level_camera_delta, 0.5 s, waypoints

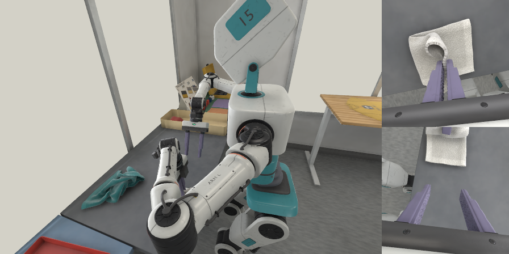R -23 540 711, -14 88 -45, -94 3 35, 59. L -73 600 526, 9 99 10, 36 -13 92, 7. Base. Camera 676, -3 47 88, 100 6 0

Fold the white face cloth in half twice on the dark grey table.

R500500500 L501504505499501501498 B500500500
